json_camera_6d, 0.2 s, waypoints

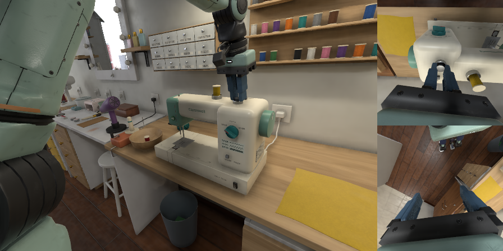R 103 -15 -170, 9 92 39, -14 -37 92, 94. L 149 -90 512, 24 83 51, -68 -23 70, 18. Camera 422, -9 -92 -39
{"right": {"position": [0.103, -0.015, -0.170], "rotation": [-0.986, 0.134, -0.094, -0.138, -0.372, 0.918], "gripper": 0.094}, "left": {"position": [0.149, -0.090, 0.512], "rotation": [-0.692, 0.510, -0.511, -0.681, -0.228, 0.696], "gripper": 0.018}}

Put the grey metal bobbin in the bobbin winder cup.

{"right": {"position": [0.103, -0.016, -0.170], "rotation": [-0.987, 0.134, -0.095, -0.139, -0.374, 0.917], "gripper": 0.094}, "left": {"position": [0.149, -0.090, 0.512], "rotation": [-0.689, 0.515, -0.510, -0.684, -0.228, 0.693], "gripper": 0.000}}
